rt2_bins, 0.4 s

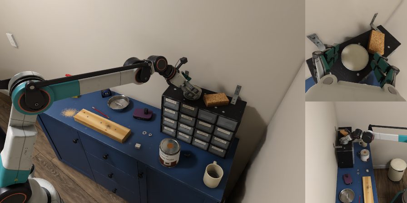R 866 239 350, 75 0 -66, 0 -100 0, 106. Camera 449 -493 974, 21 72 -66, 96 -28 0

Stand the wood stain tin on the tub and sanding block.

0 75 105 148 128 128 128 1
